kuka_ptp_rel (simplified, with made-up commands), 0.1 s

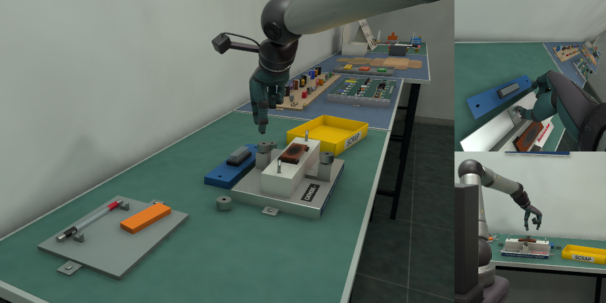R joints -31 40 -44 77 0 46 49, 668 -33 116, -1 0 -100, 67 -74 0, 29, tips 15 16 125, 15 76 126, 6 44 74, -10 40 66, -22 39 60. Torso joints 556. Camera 269 613 346, 56 -75 -36, -80 -60 0

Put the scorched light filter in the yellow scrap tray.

PTP_REL {A1 4.09, A2 -3.98, A3 5.20, A4 3.98, A5 1.23, A6 -4.10, A7 -10.18}
GRIP(23.5)
SET_thumb({thumb_x -1.1, thumb_y -2.4, thumb_z 1.0})
SET_index({index_x -0.9, index_y 3.9, index_z 1.0})
SET_middle({middle_x 0.0, middle_y -1.0, middle_z 1.0})
SET_little({little_x 0.0, little_y 0.0, little_z 1.0})
